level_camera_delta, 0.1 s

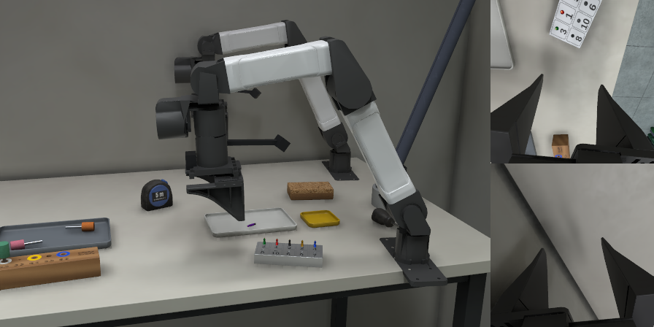R -55 374 1616, 1 100 -1, 6 -1 -100, 75. L -9 380 1025, 6 100 2, 9 1 -100, 75. Camera 493, 0 28 96, 100 -1 0

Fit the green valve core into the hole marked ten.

L500500500500500500495
